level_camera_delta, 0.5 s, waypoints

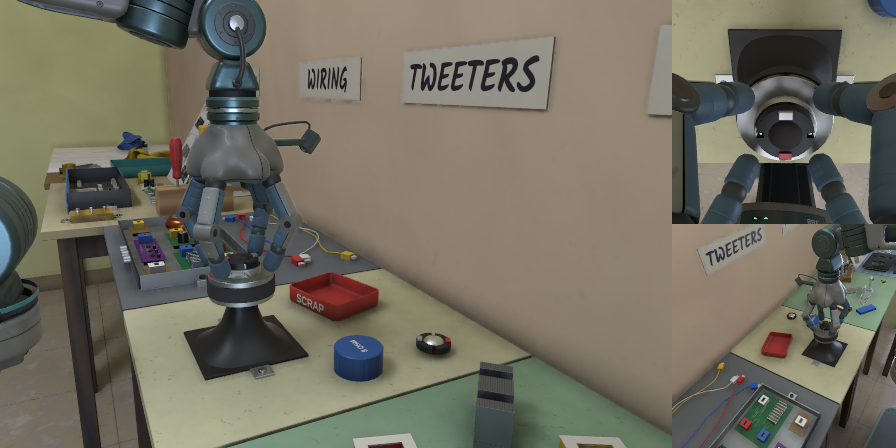R -116 196 599, 0 100 0, -31 0 -95, 65, tips 0 -42 157, 42 0 157, 0 42 157, -42 0 157. Base. Camera 318, 0 25 97, 100 -1 0

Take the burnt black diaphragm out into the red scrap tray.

R500500500500500500485t500507500i492500500m500491500r507500500 B500500500
